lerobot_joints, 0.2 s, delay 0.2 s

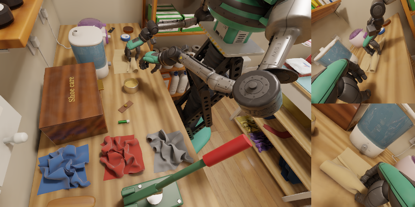R joints -18 15 -5 109 7 -48 8, 394 -228 18, 8 -1 -100, 99 6 8, 15, tips 16 26 126, 21 58 126, 3 55 127, -12 59 121, -28 50 109. L joints 45 46 -90 119 13 -34 44, 329 -24 102, 14 -19 -97, -56 79 -24, 24, tips 15 -27 125, 21 -67 126, 4 -67 125, -13 -67 122, -27 -69 109. Torso joints 440. Base. Camera 492 596 614, -21 -59 -78, -97 22 10
{"right_j1.pos": -18.1, "right_j2.pos": 15.0, "right_j3.pos": -4.8, "right_j4.pos": 109.0, "right_j5.pos": 6.5, "right_j6.pos": -47.8, "right_j7.pos": 8.2, "right_grip.pos": 16, "right_thumb_x.pos": 15.6, "right_thumb_y.pos": 26.2, "right_thumb_z.pos": 125.6, "right_index_x.pos": 21.1, "right_index_y.pos": 58.2, "right_index_z.pos": 126.0, "right_middle_x.pos": 3.4, "right_middle_y.pos": 54.7, "right_middle_z.pos": 127.4, "right_ring_x.pos": -12.3, "right_ring_y.pos": 59.3, "right_ring_z.pos": 121.4, "right_little_x.pos": -27.7, "right_little_y.pos": 50.0, "right_little_z.pos": 108.7, "left_j1.pos": 45.0, "left_j2.pos": 45.8, "left_j3.pos": -90.4, "left_j4.pos": 118.6, "left_j5.pos": 12.6, "left_j6.pos": -33.8, "left_j7.pos": 43.5, "left_grip.pos": 25, "left_thumb_x.pos": 15.1, "left_thumb_y.pos": -27.5, "left_thumb_z.pos": 124.8, "left_index_x.pos": 20.6, "left_index_y.pos": -66.6, "left_index_z.pos": 125.7, "left_middle_x.pos": 4.0, "left_middle_y.pos": -66.6, "left_middle_z.pos": 125.2, "left_ring_x.pos": -12.6, "left_ring_y.pos": -66.8, "left_ring_z.pos": 121.6, "left_little_x.pos": -27.3, "left_little_y.pos": -68.8, "left_little_z.pos": 109.3, "t1.pos": 439.9, "forward.pos": 0.0, "left.pos": 0.0, "turn_left.pos": 0.0}

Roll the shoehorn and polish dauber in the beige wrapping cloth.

{"right_j1.pos": -11.9, "right_j2.pos": 16.6, "right_j3.pos": -5.9, "right_j4.pos": 108.2, "right_j5.pos": 10.8, "right_j6.pos": -63.0, "right_j7.pos": 7.3, "right_grip.pos": 1, "right_thumb_x.pos": 15.7, "right_thumb_y.pos": 39.5, "right_thumb_z.pos": 122.5, "right_index_x.pos": 20.7, "right_index_y.pos": 51.9, "right_index_z.pos": 124.0, "right_middle_x.pos": 4.5, "right_middle_y.pos": 47.0, "right_middle_z.pos": 123.5, "right_ring_x.pos": -13.0, "right_ring_y.pos": 60.0, "right_ring_z.pos": 121.5, "right_little_x.pos": -27.7, "right_little_y.pos": 49.0, "right_little_z.pos": 108.7, "left_j1.pos": 45.0, "left_j2.pos": 45.8, "left_j3.pos": -90.4, "left_j4.pos": 118.6, "left_j5.pos": 12.6, "left_j6.pos": -33.8, "left_j7.pos": 43.5, "left_grip.pos": 25, "left_thumb_x.pos": 15.0, "left_thumb_y.pos": -27.6, "left_thumb_z.pos": 124.8, "left_index_x.pos": 21.2, "left_index_y.pos": -66.9, "left_index_z.pos": 125.1, "left_middle_x.pos": 4.1, "left_middle_y.pos": -66.6, "left_middle_z.pos": 125.3, "left_ring_x.pos": -12.6, "left_ring_y.pos": -66.4, "left_ring_z.pos": 121.3, "left_little_x.pos": -27.3, "left_little_y.pos": -68.9, "left_little_z.pos": 109.3, "t1.pos": 439.9, "forward.pos": 0.1, "left.pos": -0.1, "turn_left.pos": 0.0}
